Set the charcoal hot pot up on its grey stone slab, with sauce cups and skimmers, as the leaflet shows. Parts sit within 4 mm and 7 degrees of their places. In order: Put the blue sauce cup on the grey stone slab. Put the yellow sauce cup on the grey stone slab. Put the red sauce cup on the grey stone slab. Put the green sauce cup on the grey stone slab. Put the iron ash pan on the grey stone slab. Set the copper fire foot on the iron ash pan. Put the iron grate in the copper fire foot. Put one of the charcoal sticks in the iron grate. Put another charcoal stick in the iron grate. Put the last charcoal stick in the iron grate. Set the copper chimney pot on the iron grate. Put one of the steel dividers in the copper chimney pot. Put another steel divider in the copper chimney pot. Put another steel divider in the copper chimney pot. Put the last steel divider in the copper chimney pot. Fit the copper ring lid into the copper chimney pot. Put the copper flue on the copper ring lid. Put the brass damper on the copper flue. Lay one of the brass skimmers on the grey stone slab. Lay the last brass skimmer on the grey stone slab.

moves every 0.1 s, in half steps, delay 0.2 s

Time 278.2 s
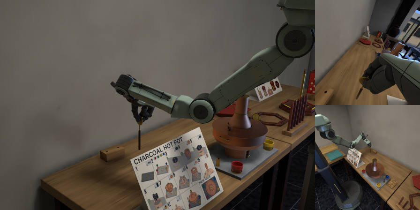C520 R485656632488596526579493561000t520547648i530565650m508565649r487552567e548618563

B476500492
B487500495
hold
hold
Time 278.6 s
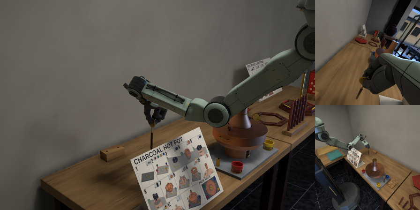C520 R496656627489596526580494559000t520547648i530565650m508565649r487552567e557618557

hold
hold
hold
hold
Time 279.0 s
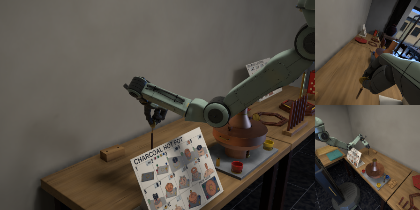C520 R495657627489596526581493559000t520547648i530565650m508565649r487552567e557618557

hold
hold
R526500501500498500500
R556498500500496500500
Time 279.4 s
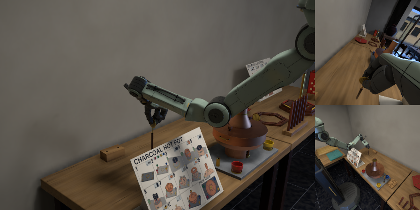C520 R495657627489596526580493559000t520547648i530565650m508565649r487552567e557618557

R581500501500496500500
R595500503502494499500
R605502503502494499500
R612502502500494500500
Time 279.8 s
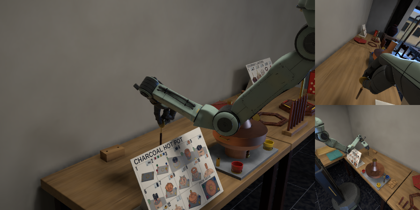C520 R511657627488596526578493562000t520547648i530565650m508565649r487552567e571629554

R620500502500494500500
R624500501500494497500
R624502501500492497500t501515495i499491496m500494498
R621502501502492499500
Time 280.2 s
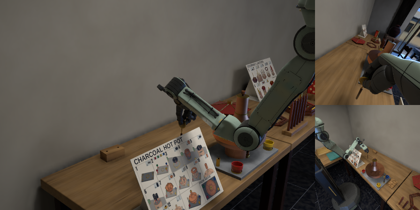C520 R537657627486596525575494566000t520547648i530565650m508565649r487552567e591640548

R614502501502494499500
R606502500500496497500
R587506499500496497500m499493496
R570512499502496499500
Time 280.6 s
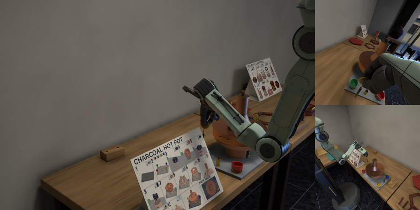C520 R564657627485596524570493571000t519547648i531564649m508565650r487552567e610646540

R546520500
R523526500
R507520500500500500500
hold
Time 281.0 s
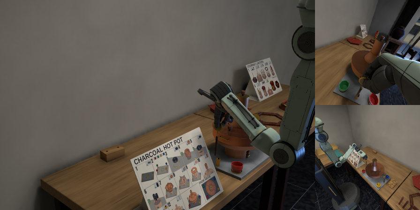C520 R573662627484596524569493572000t519547648i531564649m508565649r487552567e618647534

hold
hold
R502498499499502498500
R502498496499508498500
R502500496499510498500
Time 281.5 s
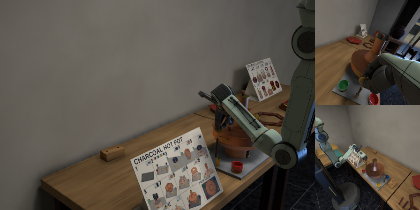C520 R573662627485596524570493572000t519547648i531564649m508565649r487552567e619647533

R506500501
R508502507
R509502508
R509502508
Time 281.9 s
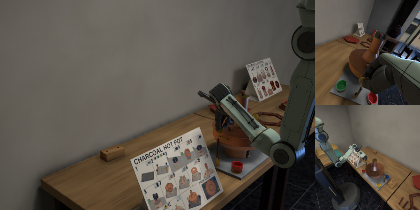C520 R574662627486596524573493568000t519547648i531564649m508565649r487552567e618647534

R506502508
R506504508
R506504508
R505504506
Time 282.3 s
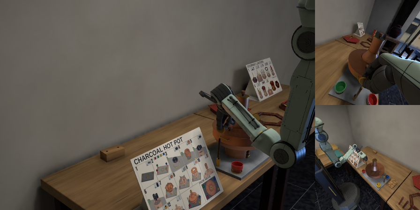C520 R576663629486596524573493568000t519547648i531564649m508565649r487552567e618647534

R502504503
R501506502
R500510500
R500510500t502516494
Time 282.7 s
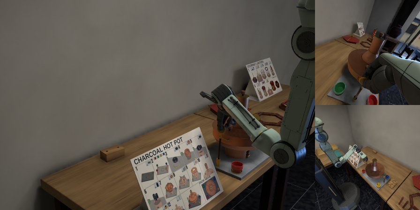C520 R577664630486596524573493568000t519547648i531564649m508565649r487552567e618647534

R502510499
R502510499
R500510500
R500510500
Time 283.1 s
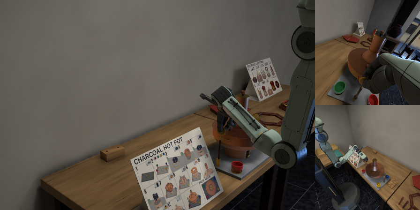C520 R577666629486596524573493568000t520547648i531564649m508565649r487552567e619647533

R500512500
R500512500
R500510500
R500510500
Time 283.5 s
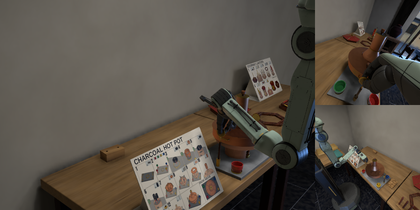C520 R577669629486596524573493568000t520547648i531564649m508565649r487552567e620647533

R500510500
R500510500
R500510500
R500512500
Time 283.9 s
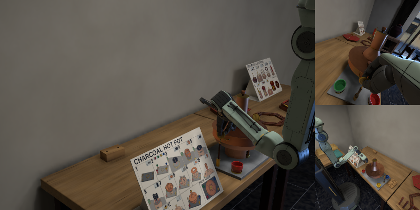C520 R577671630486596524573493568000t520547648i531564649m508565649r487552567e620647532

R500512500
R500510500
R500510500
R500510497
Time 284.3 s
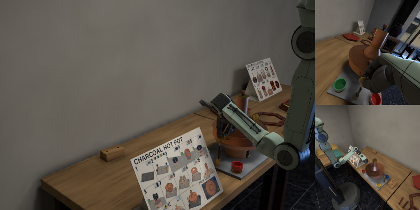C520 R577674630486596524573493568000t520547648i531564649m508565649r487552567e621647531

R500508497
hold
hold
R500500500t502509497i498495498m500495498
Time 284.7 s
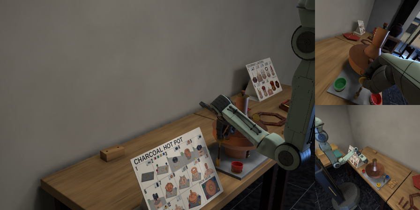C520 R577675629486596524573493568000t520547648i531564649m508565649r487552567e621647531

Rt500502500i500499500m500499500
Rt500499500i500501500m500501500
hold
Rt500500499i500501500m500501500
Rt500499500i500501500m500501500
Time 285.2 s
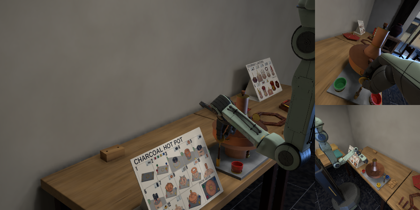C520 R577675629486596524573493568002t520545648i531566649m508567649r487552567e621647531

Rt500496500i500504500m500504500
R501496502t500491500i500509500m500509500r500498505
R500476500t500488500i500512500m500512500r500498506
R500452497i500511500m500510500r500499506
R501436482505500496500r500499507
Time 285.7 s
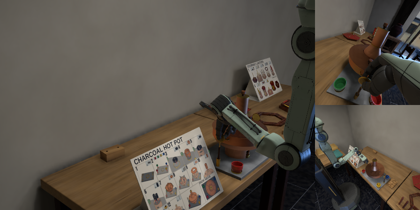C520 R577673629486596524573493568018t519537648i531574649m508575649r487550571e621647531

R501430462508500491500i500503501r500499506
R504438436509500488500r500498505
R508452421509502488500
R509462423508500491500
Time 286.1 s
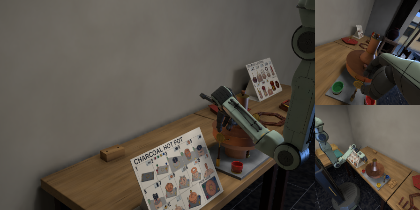C520 R577659621491595529572486568029t519532648i531581650m508581649r487549578e622647530

R508470434507500492500
R506478448505500494500
R504484462504500495500
R503490480
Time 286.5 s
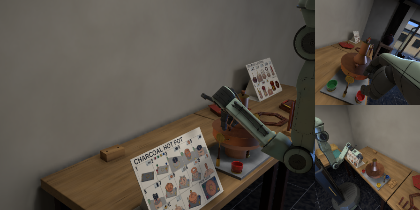C520 R579652607497594535571477566030t519532648i531580650m508581649r487548579e628647526

R501498494
hold
hold
hold
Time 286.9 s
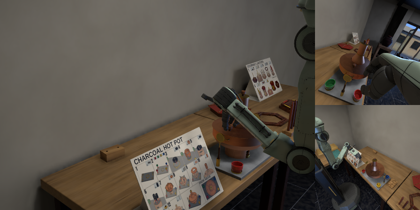C520 R579650604498593536571476566030t519532648i531580650m508581649r487548579e628647526

hold
hold
hold
hold
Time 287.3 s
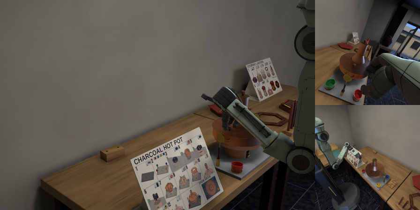C520 R579650604498593535571476566030t519532648i531580650m508581649r487548579e628647526

hold
hold
hold
hold
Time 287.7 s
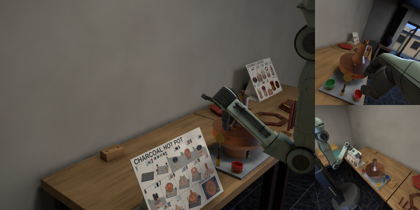C520 R579650604498593535571476566030t519532648i531580650m508581649r487548579e628647526

done
